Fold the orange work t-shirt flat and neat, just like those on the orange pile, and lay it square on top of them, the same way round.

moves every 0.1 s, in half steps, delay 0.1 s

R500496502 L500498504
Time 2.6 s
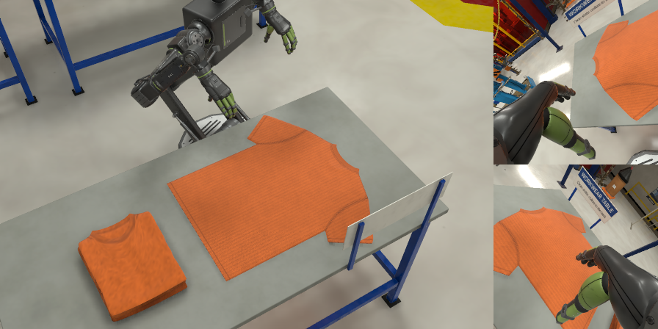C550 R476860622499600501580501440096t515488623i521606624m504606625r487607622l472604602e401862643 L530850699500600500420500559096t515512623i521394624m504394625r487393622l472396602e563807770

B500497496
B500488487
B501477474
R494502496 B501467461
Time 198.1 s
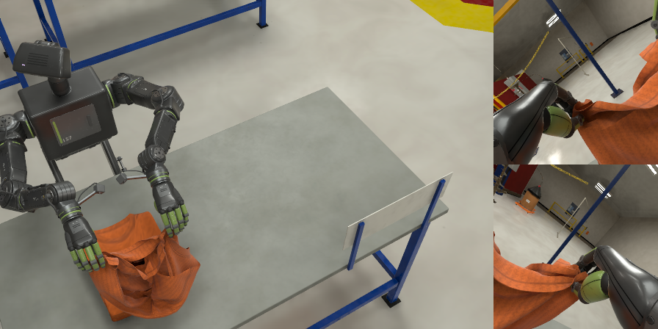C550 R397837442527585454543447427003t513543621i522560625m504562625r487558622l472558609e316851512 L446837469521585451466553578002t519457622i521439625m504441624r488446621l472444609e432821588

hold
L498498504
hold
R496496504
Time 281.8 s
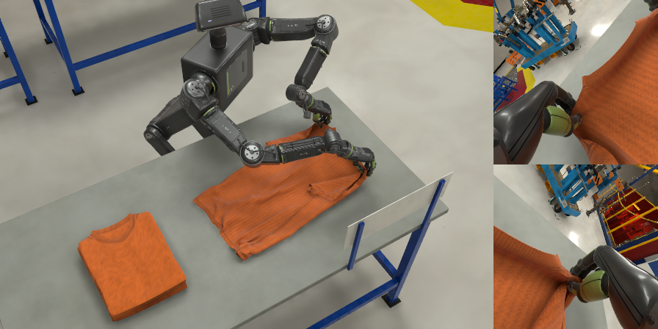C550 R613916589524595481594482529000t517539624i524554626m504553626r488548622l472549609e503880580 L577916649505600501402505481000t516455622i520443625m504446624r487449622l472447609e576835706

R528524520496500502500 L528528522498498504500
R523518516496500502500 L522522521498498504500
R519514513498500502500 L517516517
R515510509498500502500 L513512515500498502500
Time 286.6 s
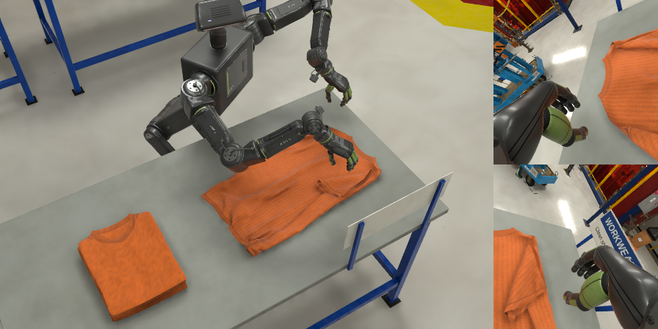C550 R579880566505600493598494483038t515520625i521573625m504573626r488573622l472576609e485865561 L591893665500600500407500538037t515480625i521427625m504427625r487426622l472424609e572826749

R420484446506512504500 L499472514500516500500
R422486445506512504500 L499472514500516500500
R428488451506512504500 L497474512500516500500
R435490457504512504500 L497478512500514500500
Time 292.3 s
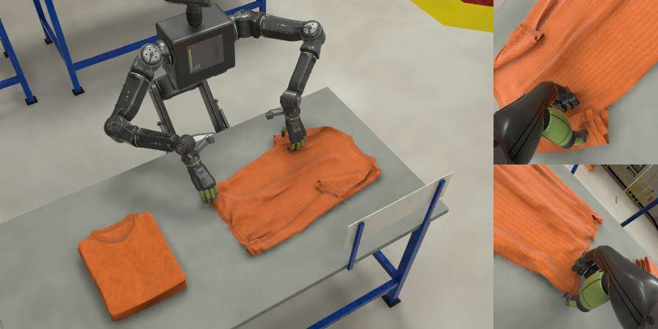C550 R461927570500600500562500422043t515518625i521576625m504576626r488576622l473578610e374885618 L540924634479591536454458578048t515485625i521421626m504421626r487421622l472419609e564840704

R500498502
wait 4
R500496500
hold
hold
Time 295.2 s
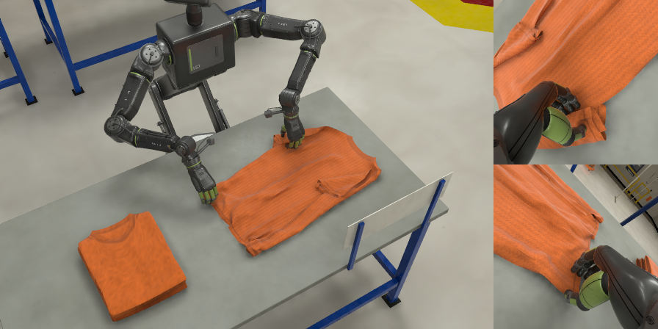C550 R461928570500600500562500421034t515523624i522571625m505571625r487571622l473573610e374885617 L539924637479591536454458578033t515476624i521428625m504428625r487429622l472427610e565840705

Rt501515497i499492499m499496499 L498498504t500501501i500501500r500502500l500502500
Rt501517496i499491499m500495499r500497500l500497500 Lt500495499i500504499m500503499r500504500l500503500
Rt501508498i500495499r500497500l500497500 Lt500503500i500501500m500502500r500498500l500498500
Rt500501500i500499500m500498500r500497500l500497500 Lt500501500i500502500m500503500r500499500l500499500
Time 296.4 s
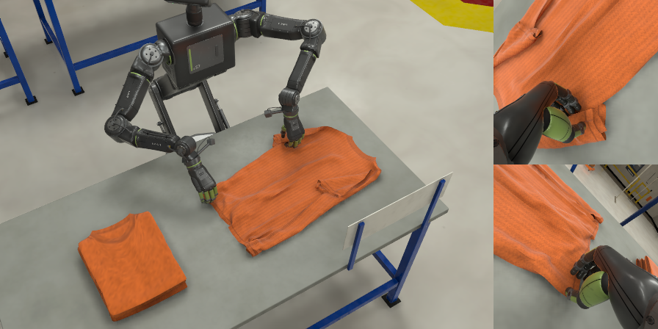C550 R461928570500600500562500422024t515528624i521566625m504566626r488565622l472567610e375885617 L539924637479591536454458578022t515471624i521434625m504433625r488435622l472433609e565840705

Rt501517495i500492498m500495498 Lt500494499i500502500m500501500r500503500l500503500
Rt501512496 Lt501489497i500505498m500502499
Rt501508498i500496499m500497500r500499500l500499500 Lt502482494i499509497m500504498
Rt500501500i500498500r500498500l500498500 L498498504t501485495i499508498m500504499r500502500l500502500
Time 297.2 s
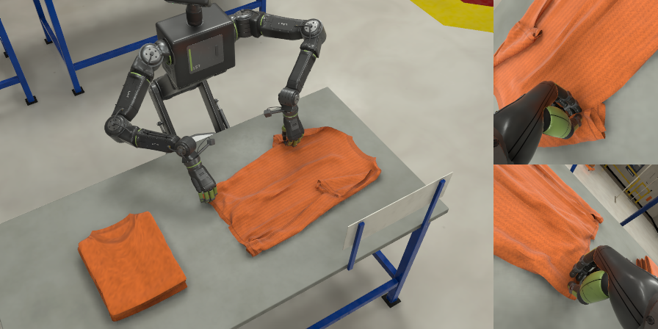C550 R461928569500600500562500421007t516539623i521560625m504561625r488560622l472562610e375885617 L538924638479591536454458578000t516455620i521441624m504440624r487441622l472439609e565840705

Rt501511496i500494498m500496498r500496500l501496500 Lr500502500l500502500
R500496502t502516494i500492497m500495498 Lt501492497i500508498r500502500l500502500
Rt501511496i500494498 Li500509497m500502499r500502500
R500496502 Lm500503499r500502500l500501500
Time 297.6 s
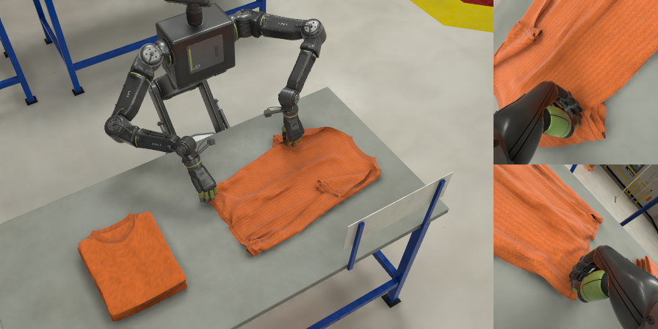C550 R461928569500600500562500421000t516547620i521557623m504557623r488557622l473558610e375885617 L538924638479591536454458578000t516455621i521441625m504441624r487443622l472441609e565840705

Rt499491504i500501502m500499502r500499500 Lt501491496l500501500
hold
Ri500499501 Li499509497
Rt500501500i500499500
Rt501510497i500495498m500498499r500497500l500496500
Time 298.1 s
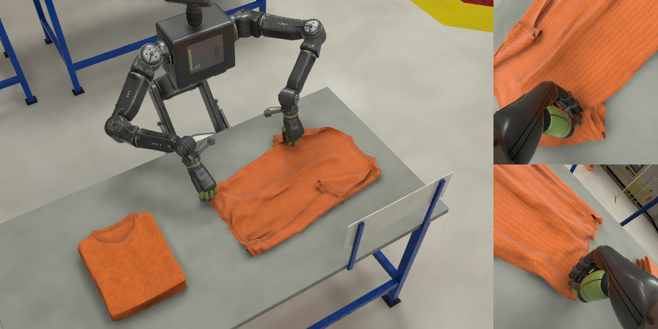C550 R461928569500600500562500421002t515539624i521557625m504556625r488556622l473558610e375885617 L538924638479591536454458578000t516455621i521441625m504442624r487444622l472442609e565840705

Rt502516494i499493497m500496498 Li500510497
Rt502514494i499493497r500497500 Ll501501500
R500496502t502512495 Lr500501500
Rt500496503i500498501m500498501r500495500l500494499 Lt501490496
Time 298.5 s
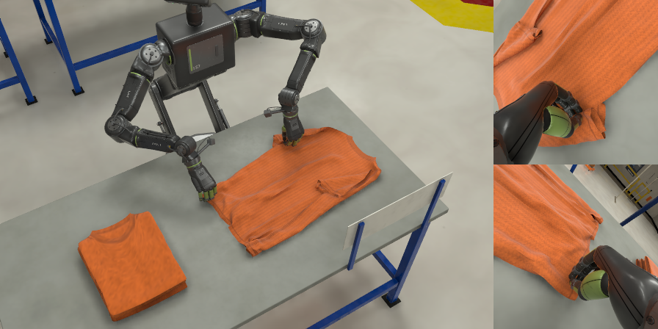C550 R461928569500600500562500421000t515547621i521555624m504553624r488553622l473554610e375885617 L538924638479591536454458578000t516455621i521441625m504442624r487444622l472442609e565840705

Rt500496503r500499500l500499500
Ri501496500m500497501
Rt500501500i500498499m501500500r500501500l500502500 Lm500502499
Rt501510497i500494498m500498499
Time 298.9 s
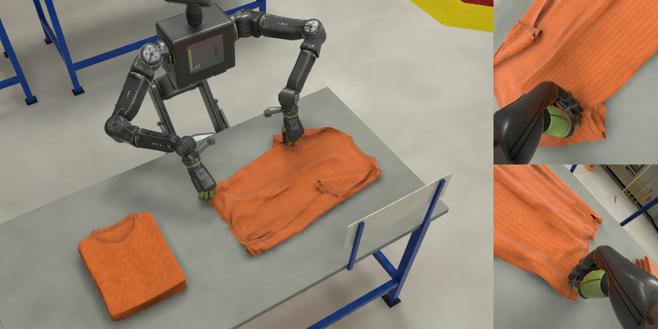C550 R461927569500600500562500421000t515543624i521555626m504552625r488551622l473552610e375885617 L538924638479591536454458578000t516455621i522441625m504442624r487445622l473443609e565840705

Rt501505498i500497499m500499499
Rt501503499
Ri499497499
Rm500499500
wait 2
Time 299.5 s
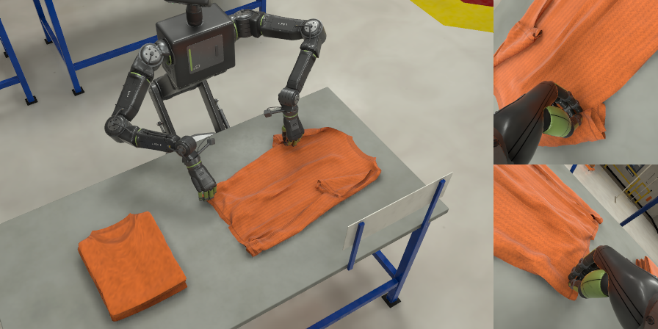C550 R461927569500600500562500421000t515544624i521554626m504551625r487551622l472553609e375885617 L538924638479591536454458578000t516455621i522441625m504442624r487445622l473443609e565840705

R500494502t500501499i500498499m500501499r500501500l500501500
R502488502t500498500i500500499m500502500r500503500l500503500
R504486502t500491500i500506500m500508500r500509500l501506500
R504486502t500494500i500502500m500504500r500505500l500505500
Rt500486500i500511500m500512500r500512500l500509500
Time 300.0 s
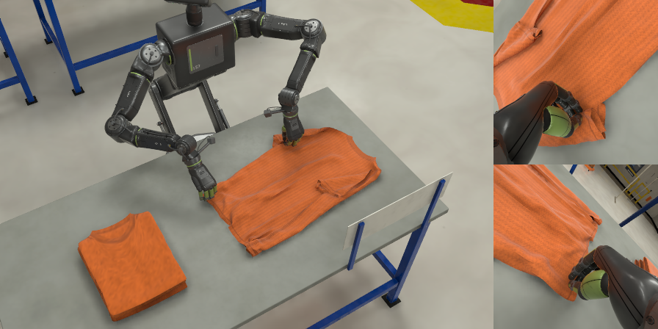C550 R462926569500600500562500421000t515541624i521556625m504555625r487555622l473556609e375884617 L538924638479591536454458578000t516455621i522441625m504442624r487445622l473443609e565840705

R502496500t500495500i500503500m500504500r500504500l500505500
R504498500t500490500i500510500m500510500r500510500l500509500
Rt500496500i500504500m500503500r500504500l500506500
R502500502t500492500i500508500m500508500r500508500l500510500
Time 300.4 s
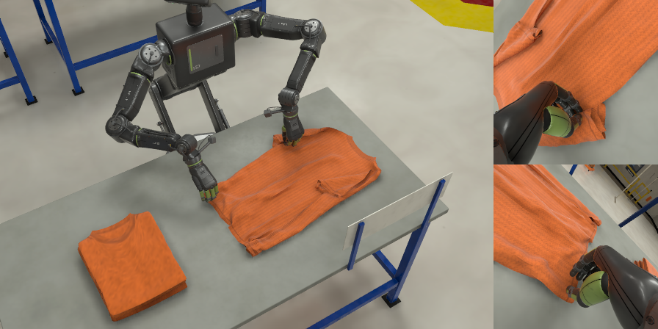C550 R462925569500600500562500421019t515530624i521564625m504564625r487564622l473565609e376884617 L538924638479591536454458578000t516455621i522441625m504442624r487445622l473443609e565840705

R502500500t500497500i500503500m500503500r500503500l500504500
R502500500t500493500i500506500m500507500r500506500l500507500
Rt500496500i500503500m500503500r500503500l500503500
R502498502t500494500i500506500m500505500r500506500l500506500
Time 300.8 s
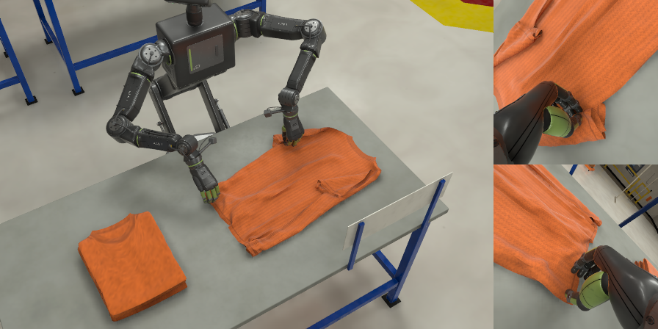C550 R463926569500600500562500422035t515522624i521572625m504572625r487573622l473575609e377884616 L538924638479591536454458578000t516454621i522441625m504442624r487445622l473443609e565840705

R502498502i500504500r500504500l500503500
R502498500t501495500i500505500m500505500r500505500l500505500
R502500500
R502502502
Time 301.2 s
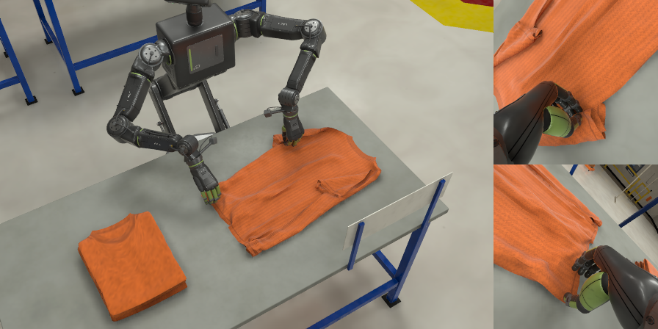C550 R464926568500600500562500421046t515517624i521578625m504577625r487578622l472580609e378884616 L538924638479591536454458578000t516454621i522441625m504442624r487445622l473443609e565840705

R500504502
R500506502
R500508502
R498508502
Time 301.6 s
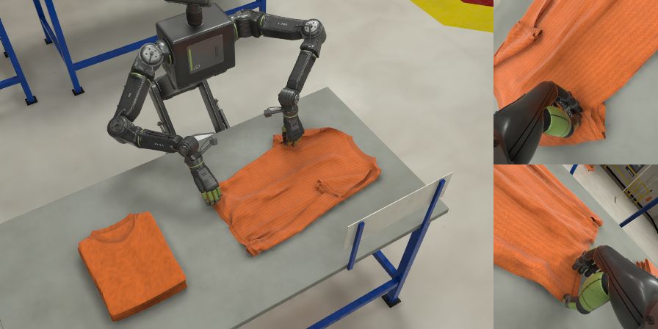C550 R464927568500600500562500422048t515515624i521579625m504579625r487579622l472581609e378885616 L538924638479591536454458578000t516454621i522441625m504442624r487445622l473443609e565840705

R498506502
R500502502
hold
hold
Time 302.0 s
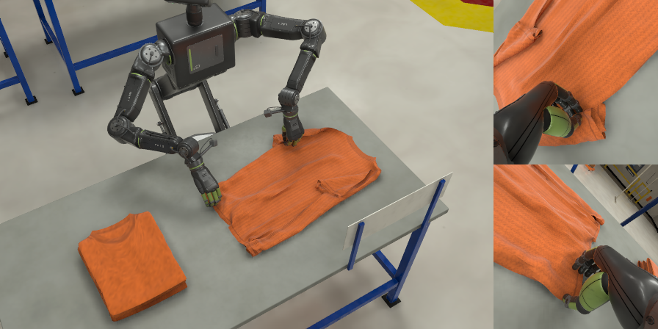C550 R464929568500600499562500422049t515515624i521579625m504579625r487579622l472581609e378886617 L538924638479591536454458578000t516454621i522441625m504442623r487445622l473443609e565840705

hold
hold
hold
hold
Rm501501501
hold
hold
hold
hold
hold
hold
Rm500501500
hold
hold
Rm499501500
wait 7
Rm501500500
hold
hold
Ri500500501
hold
R500502502
R500504502
R498504502
Ri500501500m499501501 Lm501502500
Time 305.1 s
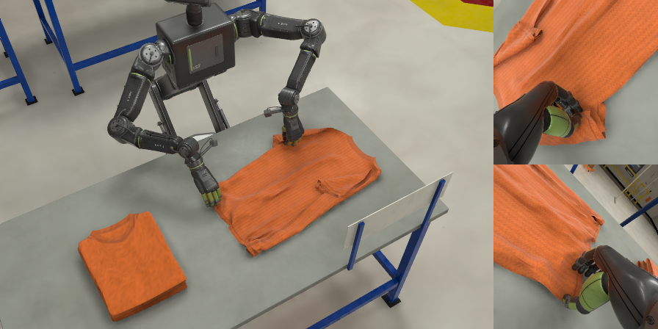C550 R464929568500600499562499422049t515515624i521578626m504579625r487579622l472581609e378886617 L538924638479591536454458578000t516454621i522441625m504443623r487445622l473443609e565840705

hold
Ri500502499
Li499510496r500501500l500501500
Lm500502499
Rt500501500i501500500m500499500r500494500l500494500
Rt500509500i500495500m500497500
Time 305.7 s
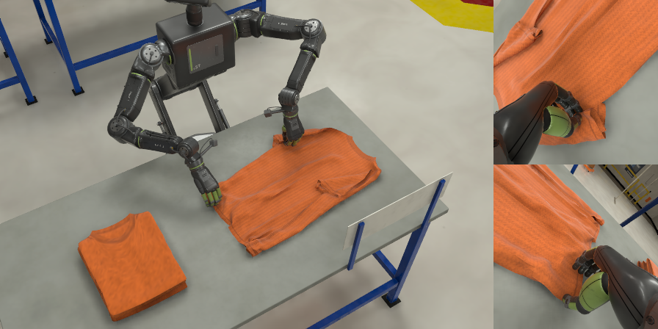C550 R464929568500600499562499422049t515515624i521580625m504579625r487579622l472581609e377886617 L538924638479591536454458578000t516454621i522441625m504443624r487446622l473444609e565840705

R498504502502500500500t501517498i500491499m500495499
Rt501520497i499489499m500494499r500498500l500498500
R498504502t501513497m500494499r500496500l500496500
Rt500503500i500496500m500495500r500495500l500495500
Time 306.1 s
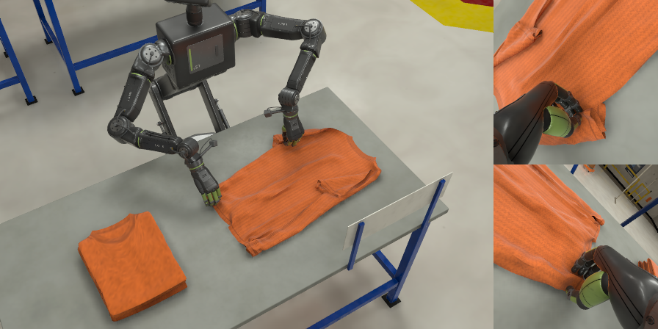C550 R464929568501600499562499422022t516534622i521569624m504573624r487572622l472574609e377886617 L538924638479591536454458578000t516454621i522441625m504443624r487446622l473444609e565840705

Rt499497501i500499500m500498500r500497500l500497500
Rt499492502i500502501m500501501r500501500l500501500
Rt499488502i500505501m500503501r500505500l500505500
Rt499488502i500505501m500503501r500505500l500505500
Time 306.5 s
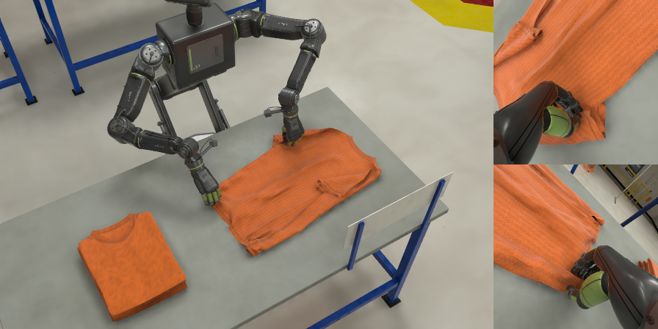C550 R464929568501600499562499422028t515528623i521570625m504571624r487571622l472573609e377886617 L538924638479591536454458578000t516454621i522441625m504443624r487446622l473444609e565840705

Rt500489501i501506501m500504501
Rt500491501
Rt500493501i501504500m500503501
Rt500497501i500501500m500501501r500498500
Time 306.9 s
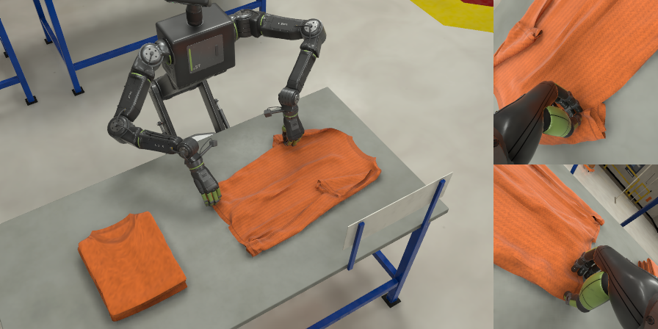C550 R464929568501600500562499422040t515519624i521574626m504574625r487574622l472576609e377886617 L538924638479591536454458578000t516454621i522441625m504443624r487446622l473444609e565840705

Rt500505500i500497500m500499500r500494500l500494500
Rt501513498i499492499m500497499
Rt501520496i499489498m500495499
Rt501518496i500491498m500495499r500497500l500497500
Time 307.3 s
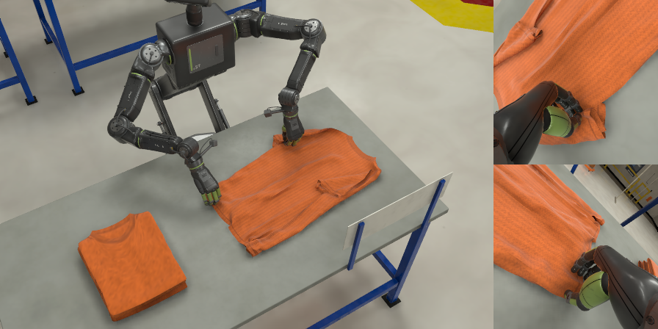C550 R464929568500600500562500422030t515526624i521570625m504572625r487569622l472571609e378886617 L538924638479591536454458578000t515454621i522441625m504443624r487446622l473444609e565840705

Rt501512497i500492499m500495500r500497500l500497500
Rt500503500i500496500r500496500l500496500
Rt500502500i500496500m500496500r500496500l500496500
Rt500498501i500498500r500496500l501496500
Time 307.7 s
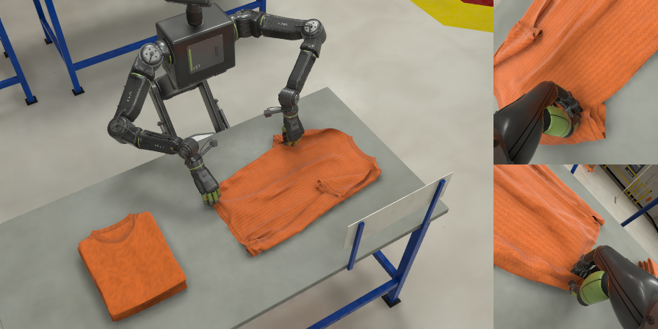C550 R464929568501600500562499422009t516540621i521561624m504566624r487564622l472566610e378886617 L538924638479591536454458578000t515454621i522441625m504443624r487446622l473444609e565840705

Rt500499501i500498500r500496500l501496500 Li499510497
Rt499497501i500499500m500499501
Rt500504499i500496499m500497500r500498500l500498500
Rt500507498i500494499m500496500r500498500l500498500 Lm500502499
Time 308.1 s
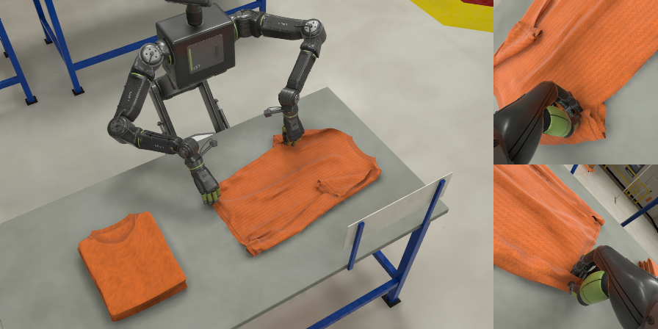C550 R464929568501600500562499422008t516539622i521560624m504564624r487560622l473562610e378886617 L538924638479591536454458578000t515454621i522441625m504443624r487446622l473444609e565840705

Rt501510496i500494498m500496499 Lt502490496
Rt501509497i500494498m500496499r500498500l500498500
Li499511496
Ri499494498
Rt501509497i499493498m500497500r500499500l500499500
hold
Ri500492498r500498500l500499500
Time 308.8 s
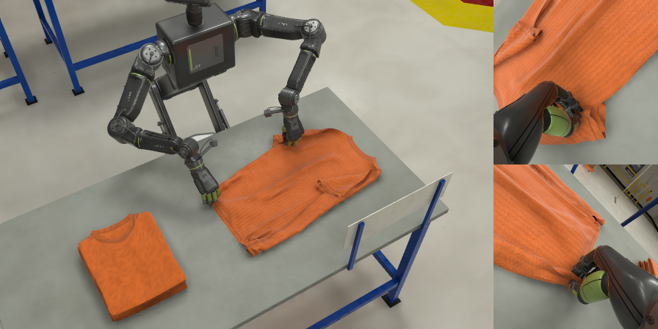C550 R464929568501600500562499422002t516542621i521558624m504560624r487557622l473559609e378886617 L538924638479591536454458578000t516454621i522441625m504443624r487446622l473444609e565840705

Rt501510496m501497499l500499500
Ri500491498l500498500
Rm500497499r500499500
Rt501511496m500497499
Ri499491497m500496499r500499500 Lm500503499
Rr500499500l500499500
Rt501512495r500499500
Ri500490497r500499500
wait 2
R498502502t501513495m500496499r500499500l500499500 L500496502
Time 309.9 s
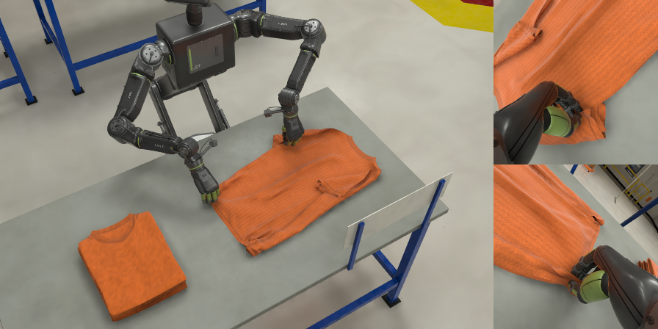C550 R464929568501600500562499422001t516542622i521557625m504558624r487554622l472556609e377886617 L538924638479591536454458578000t515454621i522441625m504443624r487446622l473444609e565840705

R498498504 L500494502
R498492504 L498488504498500498500
R498482502t501514495i499489496 L497482508496500498500
R498470502 L497478512496500498500
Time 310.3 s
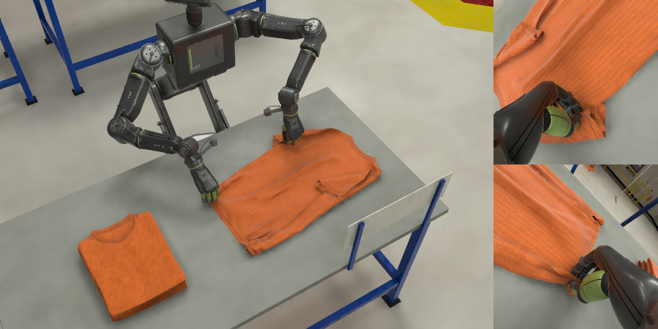C550 R464927568500600500562500422001t516542622i521558625m504557624r487553622l472555609e377885617 L538922638479591535454459579000t516454621i522441625m504443624r487446622l473444609e565838707

R500460504500502500500m500496498r500499500l500499500 L499474514494500496500
R500456506 L497472518494500496500
R498452506500502500500t501514494 L498470524494500496500
R498450504 L498472528494500496500
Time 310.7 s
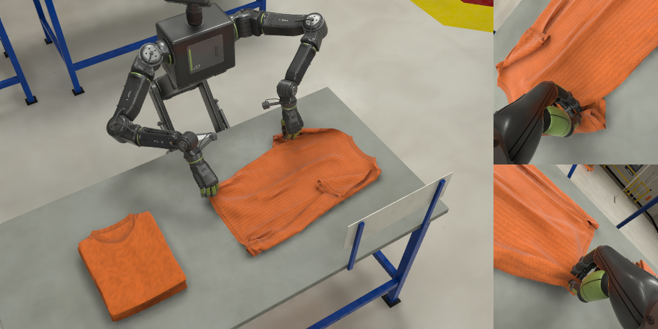C550 R464918569500600500561500421001t516542623i521558626m504557624r487553622l472554609e377882615 L538916642482593531453464581000t516454621i522441625m504444624r487446622l473444609e567835712

R498450506500502500500 L496476534494500496500
R498452506 L497480538494500494500
R499452508500502502500 L497480540494500494500
R499452510 L497484544494500496500
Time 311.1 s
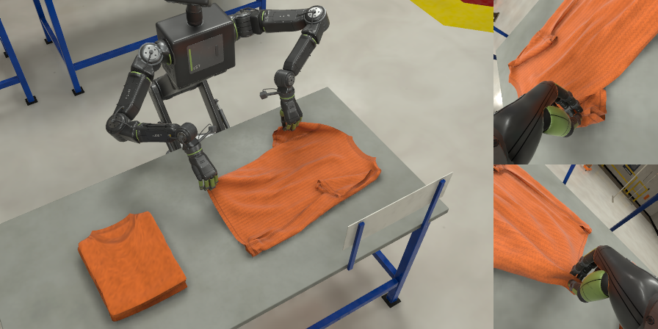C550 R463909570500600500560500420001t516542623i521558626m504557624r487553622l472554609e378880614 L537912648485595526452470582000t516454621i522441625m504444624r487446622l473444609e569833718

R499452508500502500500 L498488550492500497500
R497454508 L498492552494500496500e510498549
R499456510500502500500e502478494 L498492550494500496500e507498548
R497464508 L497494544
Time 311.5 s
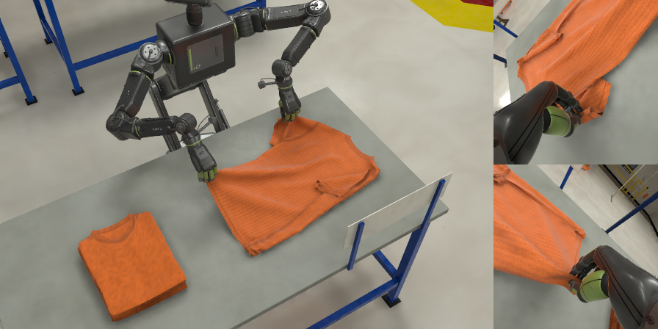C550 R463899571500600500559500419001t516542623i521558626m504557624r487553622l472554609e379876613 L537910659488597521451476584000t516454621i522441625m504444624r487446622l473444609e571833729

R498470506 L499498538498500498500
R498480504 L500500528498500498500
R498486504 L499498520498500498500
R498492504 L499498510e503510510
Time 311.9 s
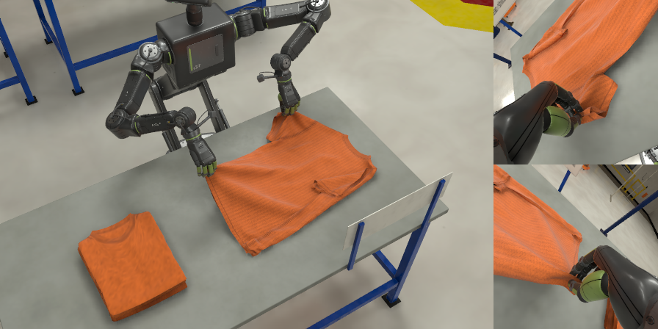C550 R463894573500600500559500419001t516542623i521558626m504557624r487553622l472554609e379872612 L537910666489598518451479584000t516454621i522441625m504444624r487446622l473444609e572834738

L498498504e502510504
hold
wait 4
L498500502
hold
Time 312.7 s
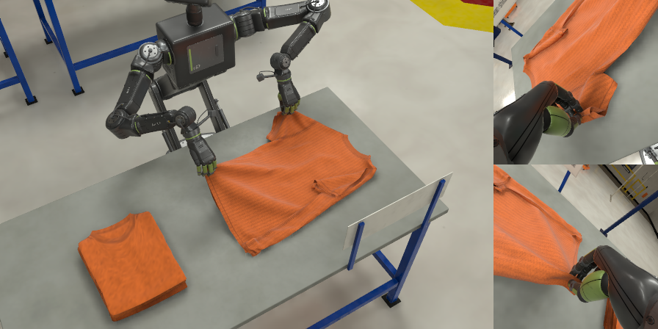C550 R463894573500600500558500419001t516542623i521558626m504557624r487553622l472554609e380873611 L537910666489598518451479584000t516454621i522441625m504444624r487446622l473444609e573836739

hold
L498498500
hold
hold
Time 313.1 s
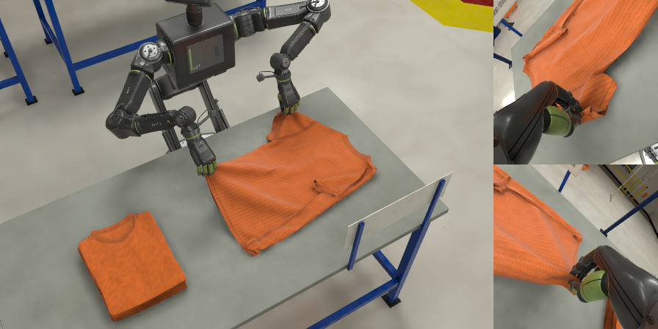C550 R463894573500600500558500419001t516542623i521558626m504557624r487553622l472554609e380873611 L537910666489598518451479584000t516454621i522441625m504444624r487446622l473444609e573836739

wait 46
Ll500501500
hold
Lr500501500
hold
hold
hold
R498496502498502498500 L498500506500502500500
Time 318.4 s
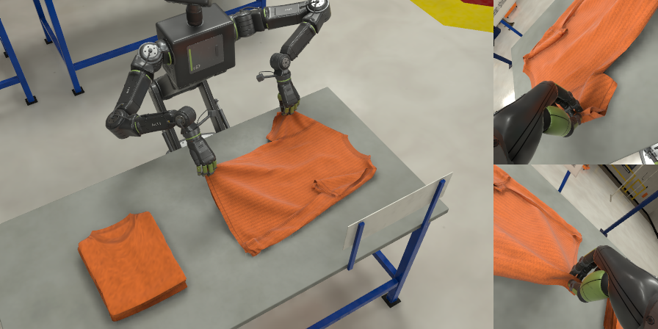C550 R463894573500600500558500419001t516542623i521558626m504557624r487553622l472554609e380873611 L537910666489598518451479584000t515454621i522441625m504444624r487447622l473445609e573836739

R498496502494502496500 L499502512500506500500
R498496504489502493500 L497504520500510500500
R496494504485504489500 L496508526502514500500
R496494504479504487500 L496514530502518500500
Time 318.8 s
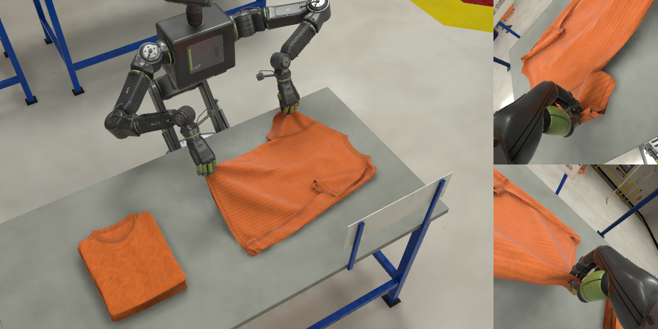C550 R463893573503600496557495418000t516542623i521558626m504557624r487553622l472554609e378873612 L536911668490598519454479586000t516454621i522441625m504444624r487447622l473445609e573837741

R496494504477504486500 L494518534502522502500e505534540
R496494506477504486500 L495522536502524502500
R496494506477504486500 L496524534502524502500
R496496504477504486500 L494526530502522502500
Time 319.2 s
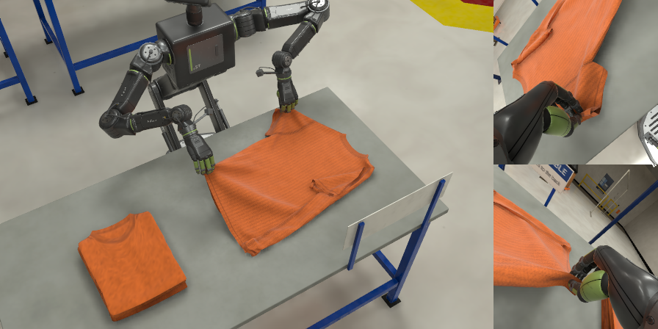C550 R463892573514596477553473419000t516542622i521558626m504557624r487553622l472554609e370877616 L535916677493597522471477593000t516454621i522441625m504444624r487447622l473445609e574844751

R496496504479504485500 L494528528502522500500e498530524
R496496504481504485500 L494526525502520500500e500526524
R498496504483504487500 L495522520502516502500e497518516
R498498504487504493500 L497516514502512500500e498506506
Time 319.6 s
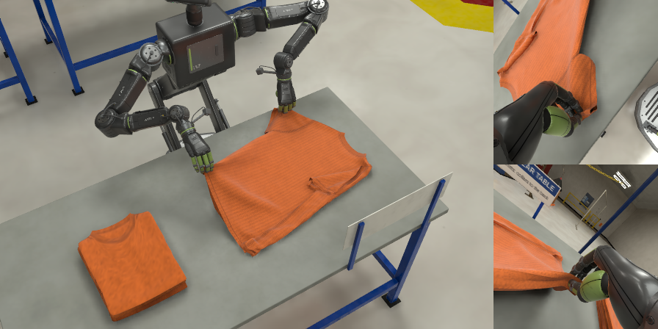C550 R463891573523589462546455423000t516543622i521558626m504557624r487553622l472554609e366880619 L534922682496597525486475596000t515454621i522441625m504444624r487447622l473445609e573849756

R498496502492502497500 L499510510502506500500e500502506
hold
L498500502500500500500
hold
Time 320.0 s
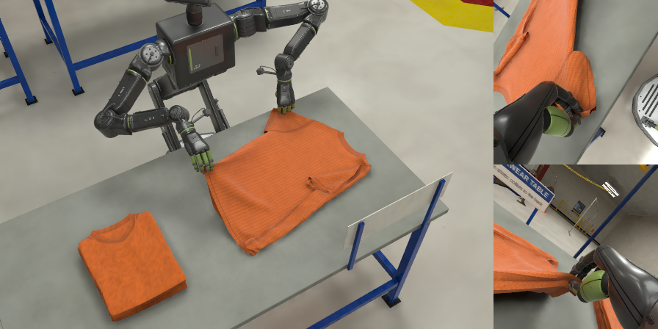C550 R463891573525587457544450425000t516543622i521558626m504557624r487553622l472554609e365881620 L534924684497597526491474596000t515454621i522442625m504443624r487447622l473445609e573849757

hold
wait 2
R496498502
hold
R498498500 Lt502490496
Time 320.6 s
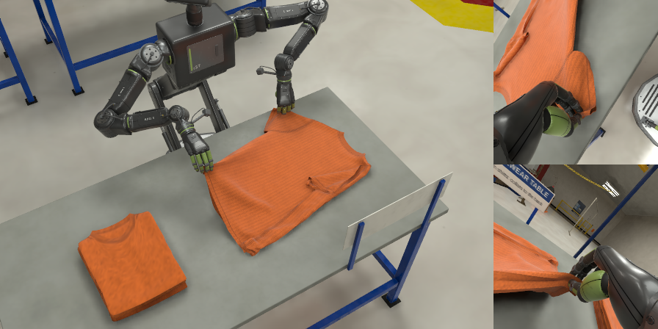C550 R462891573525587457544450425000t516543622i521558626m504557624r487553622l472554609e365880620 L534924684497597526491474596000t515454621i522442625m504443624r487447622l473445609e573849757

hold
hold
hold
hold
hold
hold
hold
R498498502
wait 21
Lt502490496
hold
hold
hold
hold
hold
hold
R498498502
R498502502502500502500
R496506502508500503500
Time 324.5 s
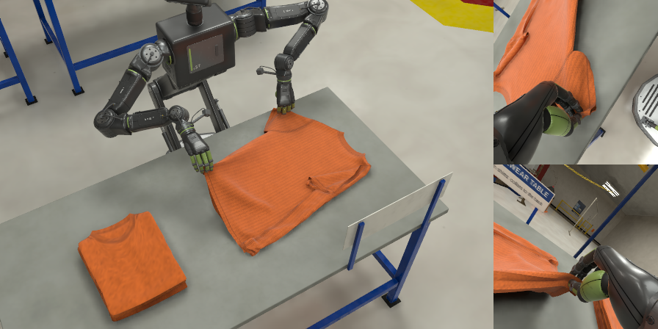C550 R463891573525587457544450425000t516543622i521558626m504557624r487553622l472554609e365881620 L534924684497597526491474596000t515453621i522441625m504443624r487447622l473445609e573849757

R496508502510498505500
R496514502515498509500
R496520502519498513500
R496522500521498515500
